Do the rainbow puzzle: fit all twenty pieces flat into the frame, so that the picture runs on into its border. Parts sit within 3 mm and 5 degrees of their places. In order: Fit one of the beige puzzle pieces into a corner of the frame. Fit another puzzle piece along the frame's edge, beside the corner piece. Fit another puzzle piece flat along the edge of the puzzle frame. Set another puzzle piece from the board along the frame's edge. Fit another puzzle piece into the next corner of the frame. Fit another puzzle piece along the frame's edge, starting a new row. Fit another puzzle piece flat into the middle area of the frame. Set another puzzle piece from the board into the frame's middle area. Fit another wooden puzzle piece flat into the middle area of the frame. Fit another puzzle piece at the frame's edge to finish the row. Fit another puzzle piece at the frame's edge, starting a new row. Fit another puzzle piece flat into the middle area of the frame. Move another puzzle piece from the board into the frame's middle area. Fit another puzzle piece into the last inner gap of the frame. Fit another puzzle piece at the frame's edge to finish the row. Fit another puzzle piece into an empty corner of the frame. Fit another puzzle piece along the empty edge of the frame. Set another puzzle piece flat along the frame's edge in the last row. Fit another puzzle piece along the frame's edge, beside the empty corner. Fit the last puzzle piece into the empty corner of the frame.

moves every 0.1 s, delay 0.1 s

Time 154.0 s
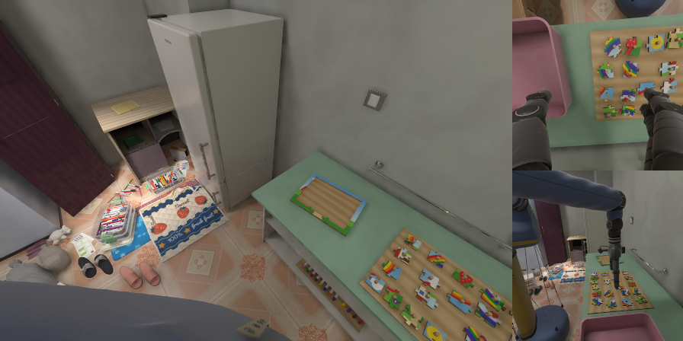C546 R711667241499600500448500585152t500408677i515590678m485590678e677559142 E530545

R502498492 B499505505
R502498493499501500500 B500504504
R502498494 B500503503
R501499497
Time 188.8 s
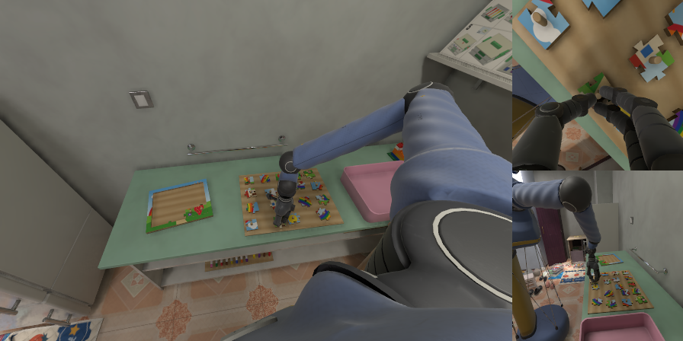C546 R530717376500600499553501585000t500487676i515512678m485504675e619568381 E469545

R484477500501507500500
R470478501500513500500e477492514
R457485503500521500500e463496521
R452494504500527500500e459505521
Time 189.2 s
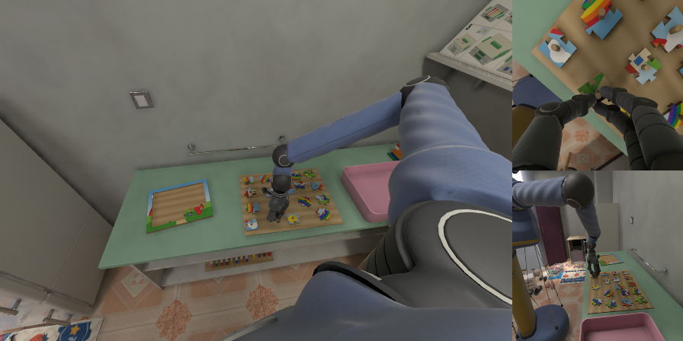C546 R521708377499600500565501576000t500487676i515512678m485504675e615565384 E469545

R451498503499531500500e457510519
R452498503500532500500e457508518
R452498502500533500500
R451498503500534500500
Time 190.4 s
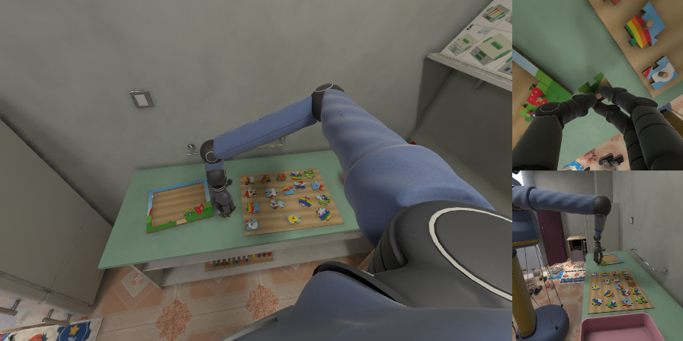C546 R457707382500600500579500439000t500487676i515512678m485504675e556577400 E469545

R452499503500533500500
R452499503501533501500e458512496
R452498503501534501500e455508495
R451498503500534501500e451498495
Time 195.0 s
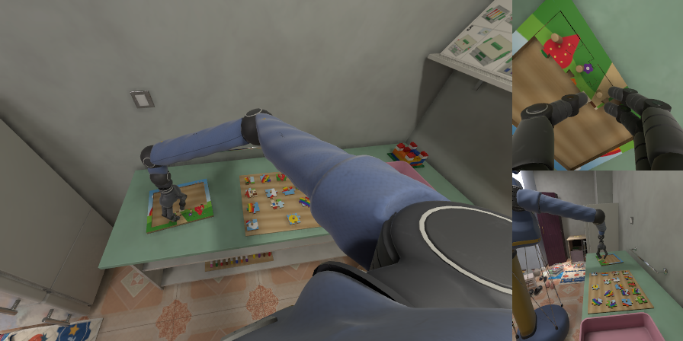C546 R402715387500600500463500407025t500475675i515524677m485521677e503590389 E469545

R534477512500515500500t500496502i500503501m500507501e529476515
R549487518500521500500i500504502e543485515
R559496522500526500500e555497513
R561499524499529500500m500503501e559503510
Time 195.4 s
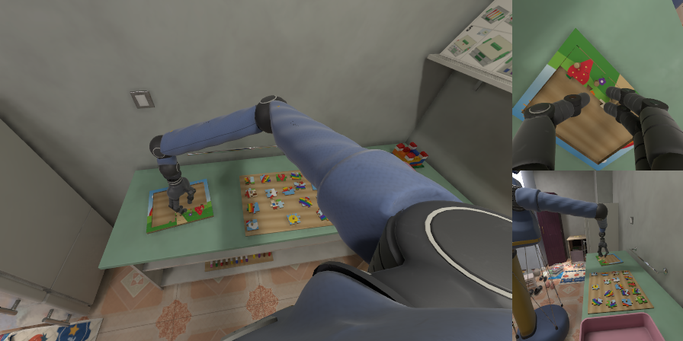C546 R416708393500600501444501417027t500474676i515524677m485524677e516584395 E469545

R560499523499530500500i500501500
R560499523500530499500
R559499522500529499500
R559498522500530500500e556502498
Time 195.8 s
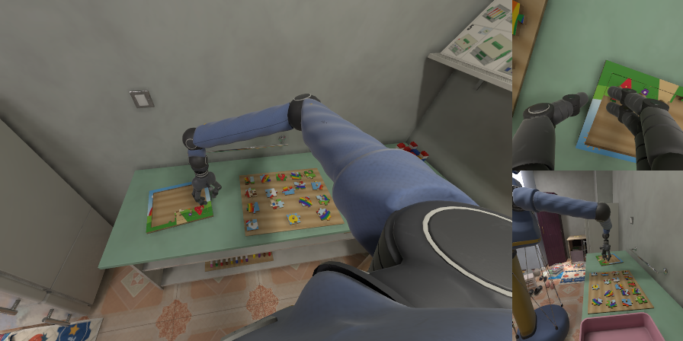C546 R442708403500600500413500451032t500472676i515526678m485527678e542584398 E469545

R560499522500530500500e555499496
R561499523500530500500e553499494
R560499523500529500500e551500492
R560499523499529500500e550499490
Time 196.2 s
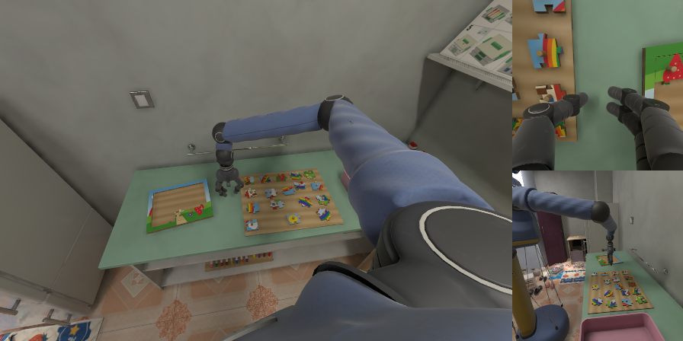C546 R472708415500600500400500500032t500472676i515527678m485527678e573584396 E469545

R560498522499530500500e548499488
R560499522500530500500e545498487
R560499523501530499500
R560498523500530499500
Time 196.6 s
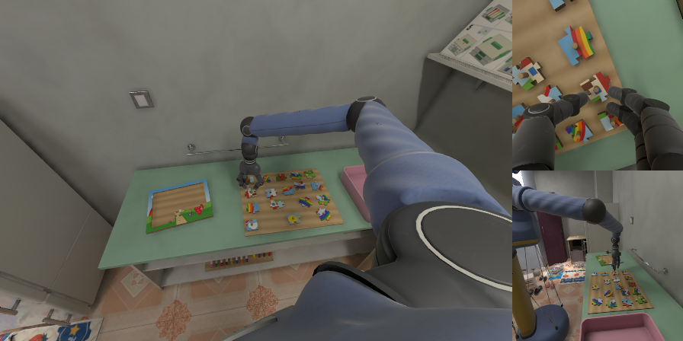C546 R495708424500600499408500540032t500472676i515527678m485527678e590583392 E469545

R560499522500529500500
R559498523500529500500e535496485
R560498522500530500500e533493485
R560498522501530500500
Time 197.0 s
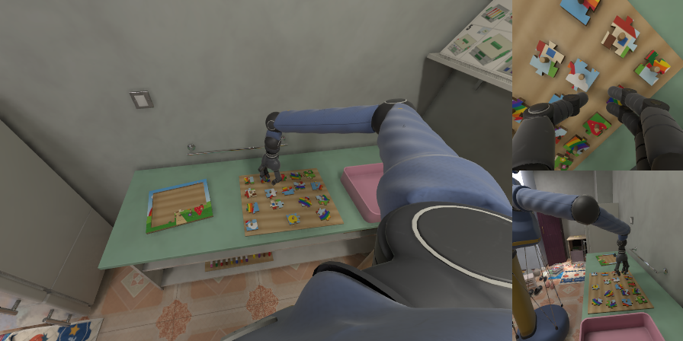C546 R521708435500600499435501576032t500472676i515527678m485527678e607581385 E469545

R560499522501530500500
R560498523500529500500
R560498522500529500500
R559498522500530499500e516495490
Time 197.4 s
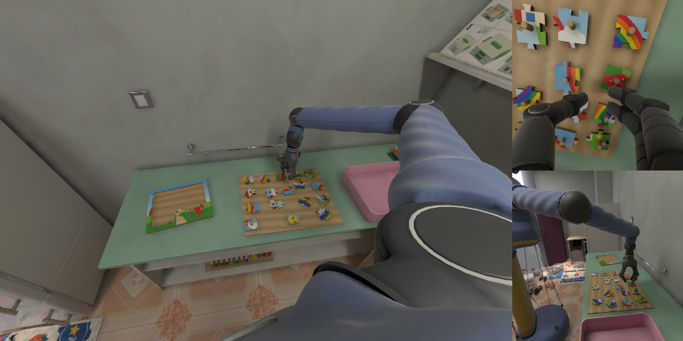C546 R551708448499600499482501598032t500472676i515527678m485527678e623579376 E469545

R555499520500529499500
R549499518501526500500
R540502514501522500500
R530505510501518499500
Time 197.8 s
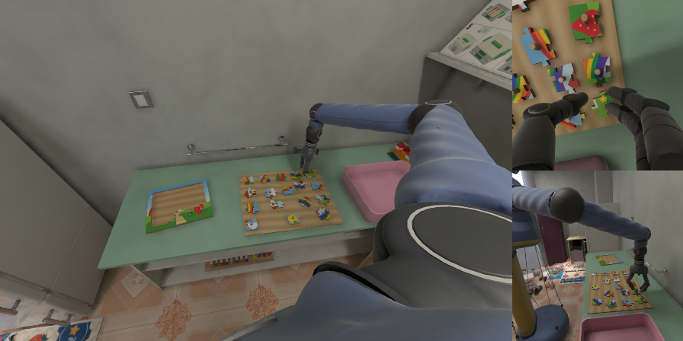C546 R575708457499600499524501597032t500472676i515527678m485527678e628578373 E469545

R518507507501512499500
R507507502500506499500
R501505499500503500500
hold
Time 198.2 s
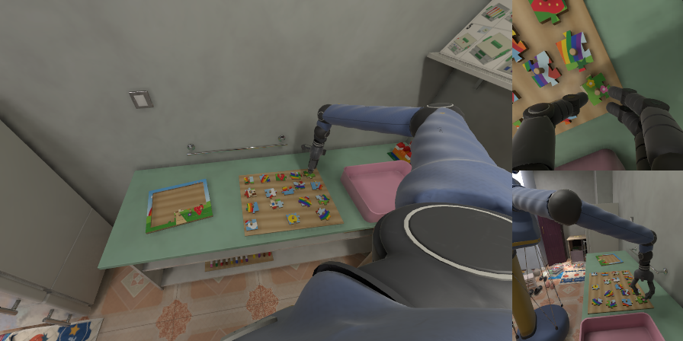C546 R581712460500600499539501592032t500472676i515527678m485527678e627579373 E469545

hold
hold
hold
hold
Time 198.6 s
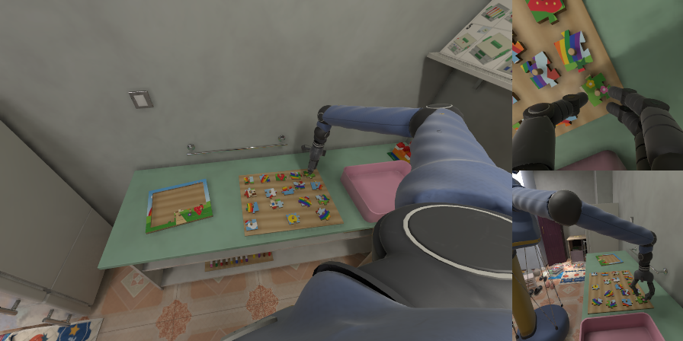C546 R581712460499600499540501592032t500472676i515527678m485527678e628579373 E469545

hold
hold
R499497498
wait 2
R500498499
R500499499t500504500i500496500m500496500
R501503498i500495500m500495500
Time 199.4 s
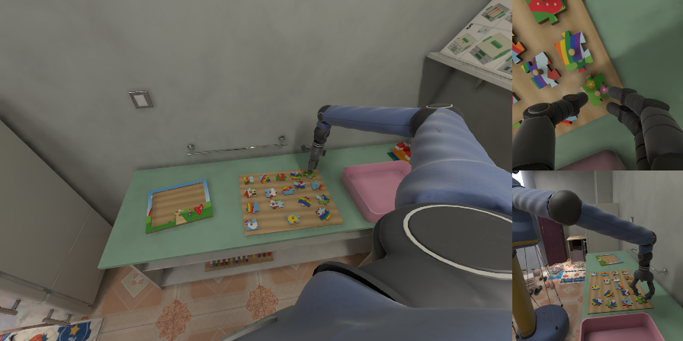C546 R581712460499600499540501592032t500472676i515527678m485527678e628579373 E469545

R502507497t500504500m500495500
R502508497t500504500i500495500m500495500
R501508498t500504500i500495500m500495500
R500505498t500504500i500495500m500495500
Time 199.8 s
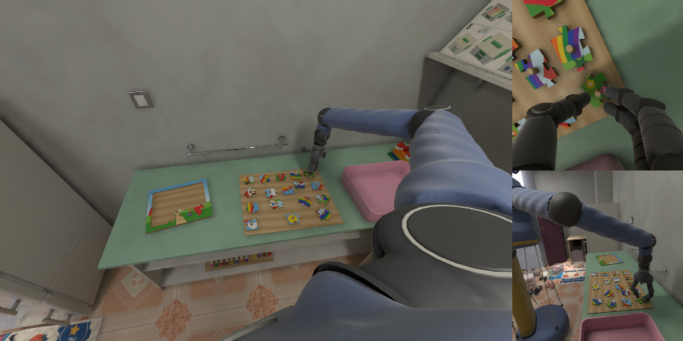C546 R582716459499600499540501592021t500477676i515521678m485521678e627581373 E469545

R499502498t500504500i500495500m500495500
Rt500504500i500495500m500495500
Rt500504500i500495500m500495500
Rt500504500i500495500m500495500
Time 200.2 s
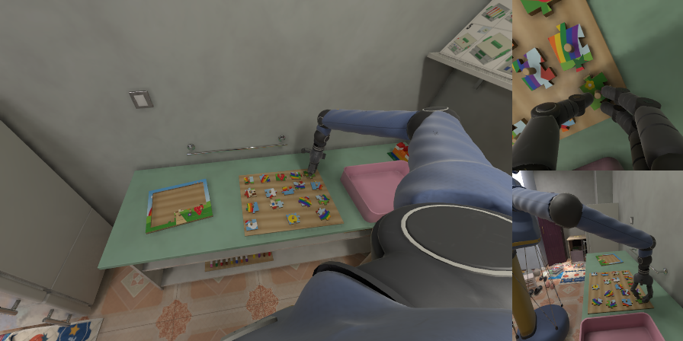C546 R582717459499600499540501592011t500482676i515515678m485515678e627582373 E469545

Rt500504500i500495500m500495500
Rt500504500i500495500m500495500
Rt500501499i500498499m500499499
Rt500505498i500496498m500497498
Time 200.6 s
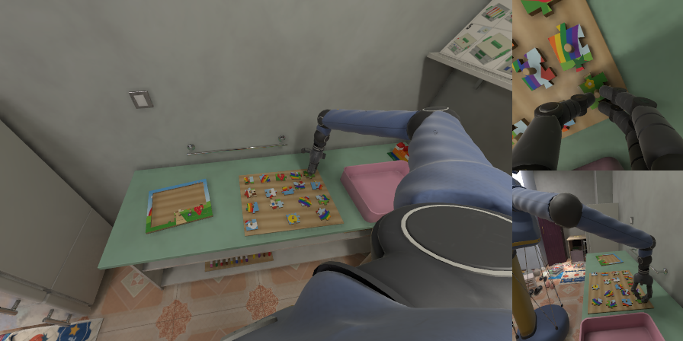C546 R582717459499600499540501592004t500484677i515512679m485511679e627582373 E469545

Rt500508496i500494497m500494497
Rt500509496i500493496
Ri500492497m500495498
hold
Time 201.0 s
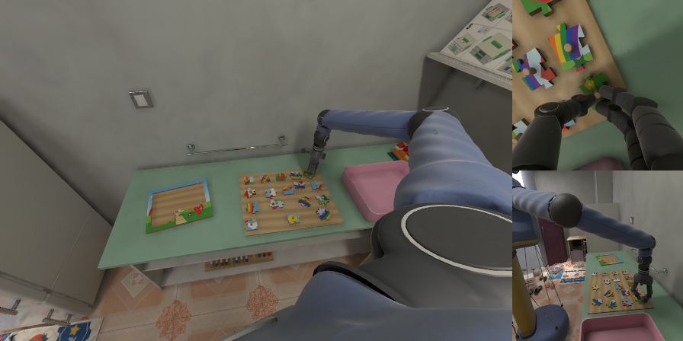C546 R582717459499600499540501592000t500487675i515512678m485506676e627582373 E469545

Ri500491497
R499497499
R499490499
R497481497500499500500
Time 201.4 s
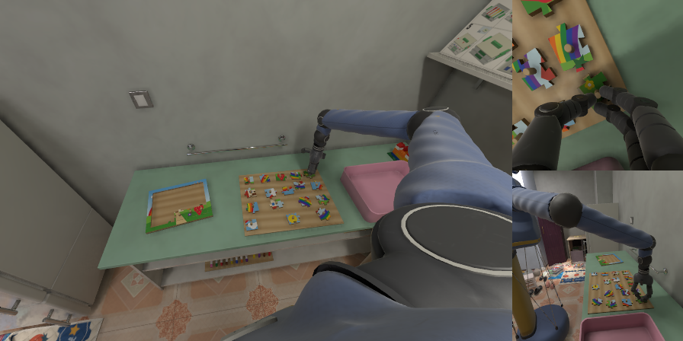C546 R582716459499600499540501592000t500487675i515512678m485504675e627581372 E469545

R486476493500495500500
R472476488500489499500
R455484482500483499500
R443493478500479500500
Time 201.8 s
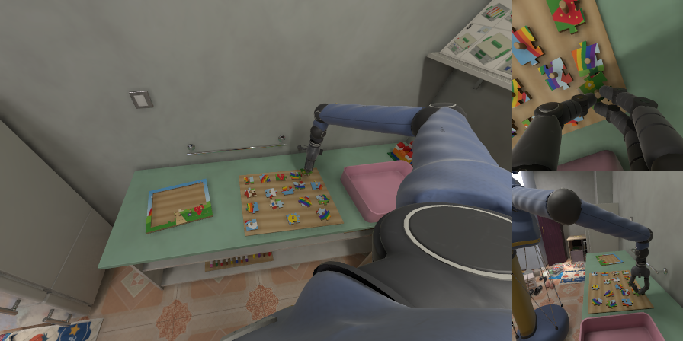C546 R570707455500600500525500597000t500487675i515512678m485504675e627578373 E469545

R439498476500475500500
R439498476500473500500e476506515
R439498476500473500500e474504516
R439498476500473500500e472506516
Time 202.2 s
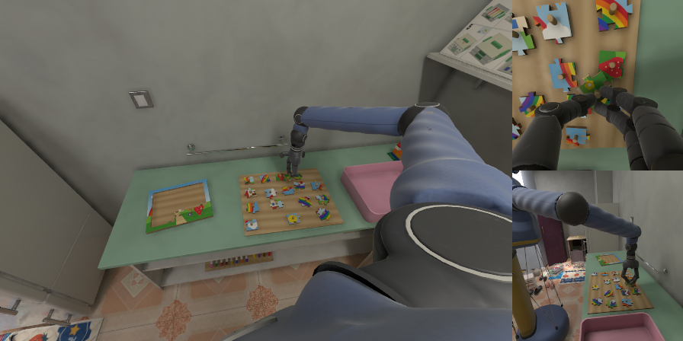C546 R543707444500600500485500599000t500487675i515512678m485504675e619581378 E469545

R439499475499473500500e469509516
R439498476499473500500e465509517
R438498476500473500500e463508517
R438498476500474500500e462508516
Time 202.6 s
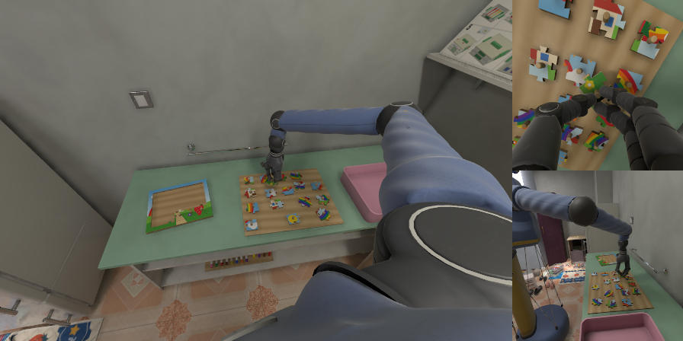C546 R516708434500600500446500584000t500487675i515512678m485504675e605584385 E469545

R439498475499474500500e460509515
R439498476499473500500e457507515
R439498476500473501500e455506514
R439498476500473500500e452506513
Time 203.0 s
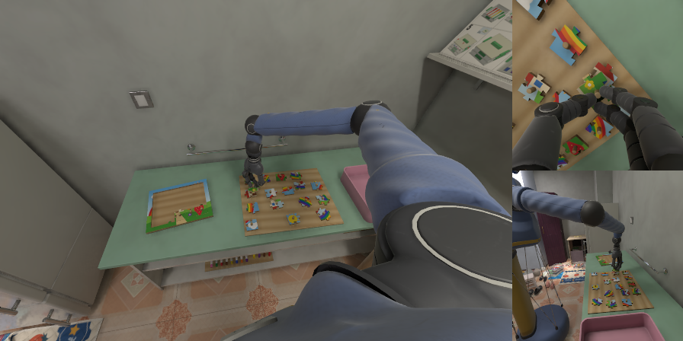C546 R493707425500600499420501560000t500487675i515512678m485504675e591586391 E469545

R439498475500473500500e451507511
R439498475500473500500e449504510
R440498476500474500500e445496510
R439498476500474500500e442490509
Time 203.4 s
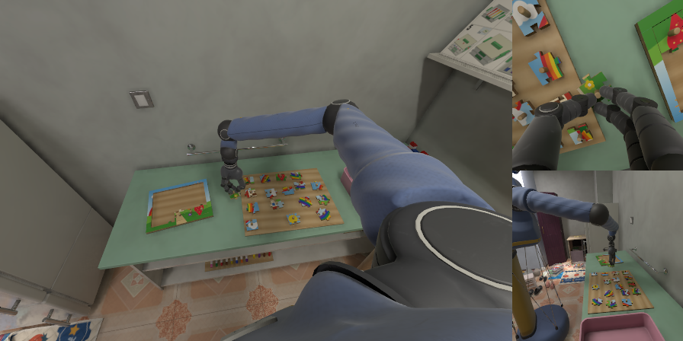C546 R463708412501600499401501517000t500487675i515512678m485504675e563587397 E469545

R439498476501473501500e442492506
R439498476501473501500e442497502
R440498476500473500500e441499499
R440498475500473500500
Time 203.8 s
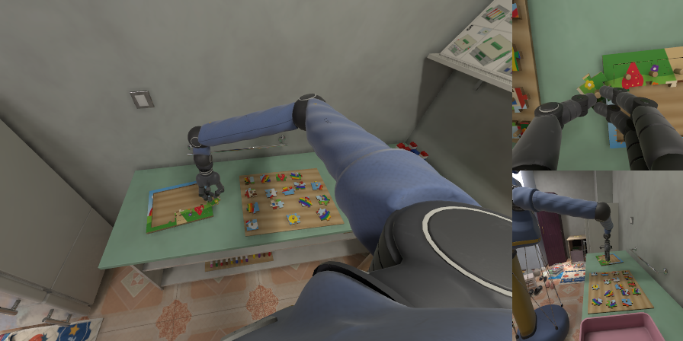C546 R436708402500600500403500475000t500487675i515512678m485504675e537584398 E469545

R439498475500473500500
R439498476500474500500
R440498476501474501500e439496487
R441498476501473501500
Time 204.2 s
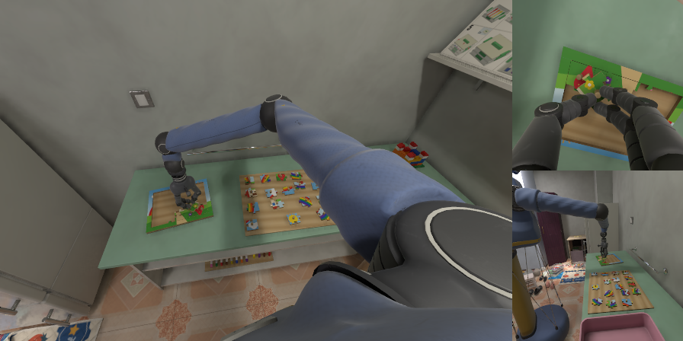C546 R410708392501600500421500438000t500487675i515512678m485504675e510583393 E469545

R446498478500475501500
R454501480500477500500
R465504486501481501500
R475507489501486501500
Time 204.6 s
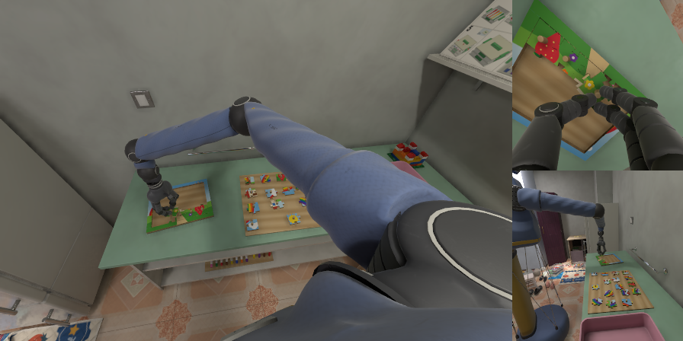C546 R391708385500600499445500416000t500487675i515512678m485504675e493582388 E469545

R488507494500492500500t500506498i500490496
R495506497500497500500
R499503499501499501500
hold
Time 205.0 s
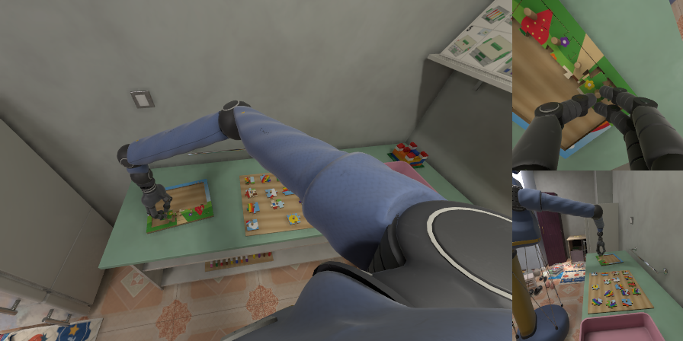C546 R386712383500600500454500411000t500487676i515512678m485504675e486583384 E469545

hold
hold
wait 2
R501499499
R502500499
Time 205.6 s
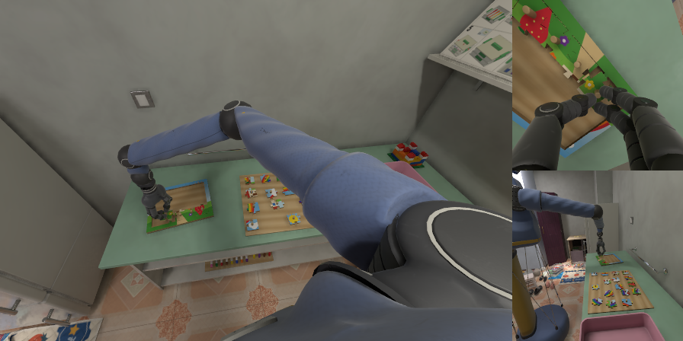C546 R386712383500600500455500411000t500487676i515512678m485504675e486583384 E469545

hold
hold
hold
R501502497500495499500
R502506496500491499500
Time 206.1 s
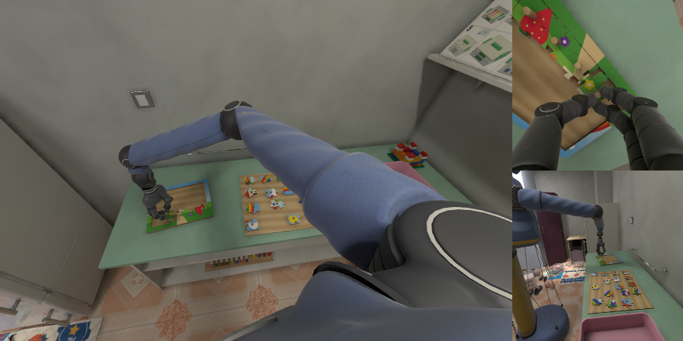C546 R387712383500600500455500410000t500487676i515512678m485504675e486583384 E469545

R502508497500492500500
R502508498
R501505498500499500500
R500503499e497500498
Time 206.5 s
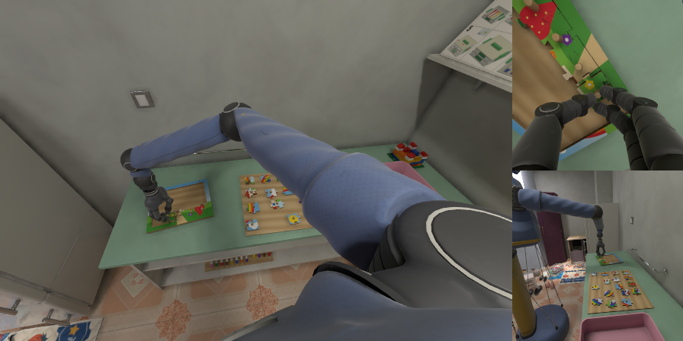C546 R388716382500600500464500407000t500487676i515512678m485504675e486585383 E469545

R499503499
R500503498
R500503498
R500502499
